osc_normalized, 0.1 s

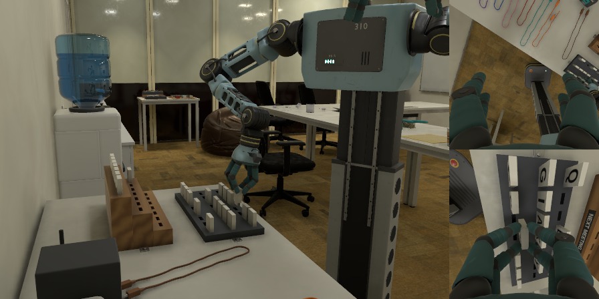R 286 -249 103, 20 -12 -97, 83 -51 23, 6, tips 19 -11 130, 19 11 131, -19 11 130, -19 -11 130. L 503 233 562, 0 0 -100, 0 -100 0, 112, tips 19 66 131, 19 -66 131, -19 -66 131, -19 66 131. Base. Camera 1219 461 468, -76 -62 -20, -64 77 1

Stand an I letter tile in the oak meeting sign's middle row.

[0.067, -0.101, 0.075, 0.006, 0.004, 0.001, 1.00, 0.000, 0.000, 0.000, 0.000, 0.000, 0.000, 0.000, 0.000, 0.000, 0.000, 0.000, 0.000, 0.000, 0.000, 0.000, 0.000, 0.000, 0.000, -1.00, 0.000, 0.000, 0.000, 0.000, 0.000, 0.000, 0.000, 0.000, 0.000, 0.000, 0.000, 0.000, 0.000, 0.000, 0.000]
